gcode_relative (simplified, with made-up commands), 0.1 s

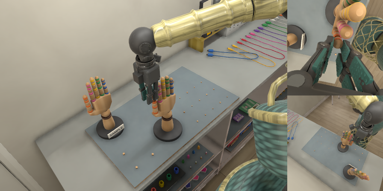R 570 1 293, -1 0 -100, -99 -12 1, 17. Camera 26 308 892, 64 -33 -69, -54 -83 -11

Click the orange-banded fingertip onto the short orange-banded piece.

G91 G1 X-0.4 Y0.9 Z-2.7 A0.0 B0.0 C0.0 S0.3
